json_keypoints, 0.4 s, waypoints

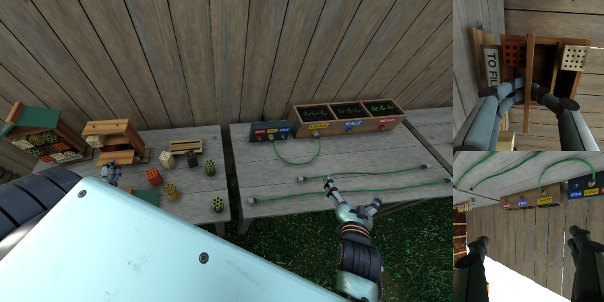R 477 -265 297, 96 -8 -28, 6 100 -7, 126, tips 0 -75 146, 12 74 147, -12 74 147. L 277 682 132, 87 50 -2, 2 2 100, 3, tips 0 10 145, 12 -10 146, -12 -10 146. Base. Camera 115 30 841, 52 22 -83, 40 -92 0
{"right": {"points": [362.3, -255.2, 330.4, 472.8, -337.3, 302.5, 481.7, -191.8, 292.3], "thumb": [0.0, -74.9, 145.6], "index": [11.5, 73.7, 146.7], "middle": [-11.5, 73.7, 146.7]}, "left": {"points": [173.1, 622.7, 135.0, 277.3, 682.6, 143.5, 276.9, 682.3, 120.6], "thumb": [0.0, 9.7, 145.0], "index": [11.5, -10.4, 146.1], "middle": [-11.5, -10.4, 146.3]}, "base": [0.0, 0.0, 0.000]}

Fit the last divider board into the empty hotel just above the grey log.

{"right": {"points": [362.6, -255.3, 330.4, 473.1, -337.4, 302.3, 482.0, -192.0, 292.1], "index": [11.5, 73.6, 146.8], "middle": [-11.5, 73.6, 146.8]}, "left": {"points": [187.4, 630.4, 135.5, 291.5, 690.4, 142.6, 291.2, 690.1, 122.6], "thumb": [0.0, -12.4, 132.6], "index": [11.5, 6.6, 138.1], "middle": [-11.5, 7.1, 137.8]}}
